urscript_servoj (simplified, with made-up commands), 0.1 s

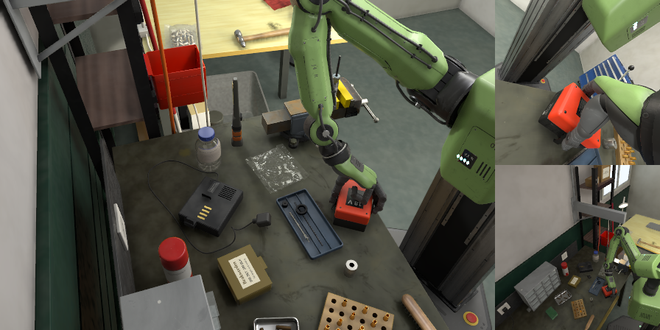R joints -40 138 140 22 26, 276 -151 818, 18 20 -96, -61 79 5, 91, tips 14 -6 124, 24 103 125, 6 96 125, -10 40 61. Torso joints 533. Camera 853 206 1678, -38 -54 -75, -81 58 0
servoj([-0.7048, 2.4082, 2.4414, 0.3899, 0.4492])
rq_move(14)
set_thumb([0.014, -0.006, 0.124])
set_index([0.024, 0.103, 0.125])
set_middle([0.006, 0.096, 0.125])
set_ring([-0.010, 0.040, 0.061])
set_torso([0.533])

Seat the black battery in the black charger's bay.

servoj([-0.7096, 2.4069, 2.4365, 0.3900, 0.4452])
rq_move(52)
set_thumb([0.016, 0.028, 0.126])
set_index([0.022, 0.088, 0.128])
set_middle([0.006, 0.081, 0.124])
set_ring([-0.010, 0.040, 0.059])
